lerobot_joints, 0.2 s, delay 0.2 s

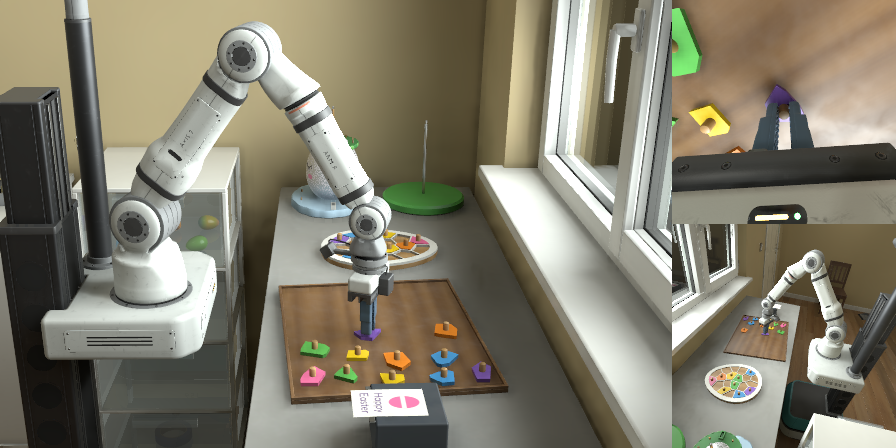R joints 13 29 120 0 31 8, 497 -104 31, 0 0 -100, 37 93 0, 11. Torso joints 409. Camera 407 -1610 809, 2 94 -35, 100 -2 0
{"j1.pos": 13.4, "j2.pos": 28.8, "j3.pos": 120.2, "j4.pos": 0.1, "j5.pos": 31.2, "j6.pos": 8.4, "grip.pos": 10, "t1.pos": 409.3}

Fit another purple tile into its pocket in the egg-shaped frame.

{"j1.pos": 12.4, "j2.pos": 25.9, "j3.pos": 120.3, "j4.pos": 0.1, "j5.pos": 33.9, "j6.pos": 7.5, "grip.pos": 0, "t1.pos": 409.3}
